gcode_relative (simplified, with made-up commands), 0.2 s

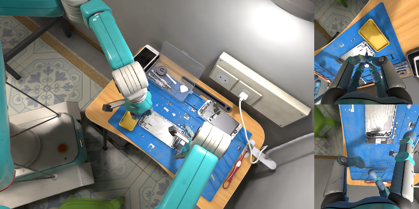R 640 -271 80, 0 0 -100, 99 -14 0, 16, tips 0 -15 111, 93 0 111, 0 14 111, -95 0 110. L 529 -92 95, 10 -6 -99, -73 68 -11, 4, tips 0 9 123, 9 0 123, 0 -9 123, -10 0 124. Base. Camera 474 -329 785, 15 33 -93, 95 -30 5

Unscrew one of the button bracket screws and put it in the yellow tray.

T1 G91 G1 X0.0 Y0.0 Z0.0 A0.0 B0.0 C0.0 S15.8
T2 G91 G1 X0.3 Y-0.9 Z-1.2 A0.0 B0.0 C0.0 S0.0
